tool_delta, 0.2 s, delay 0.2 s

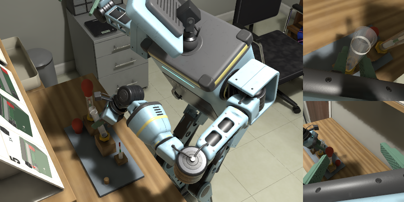R -280 630 1222, -33 42 -84, -90 -42 15, 110. L -205 957 931, -65 75 12, 17 0 99, 24. Base. Camera 1111, 0 67 74, 100 0 0

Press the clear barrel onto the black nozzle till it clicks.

R500500500 L496499496500514500476
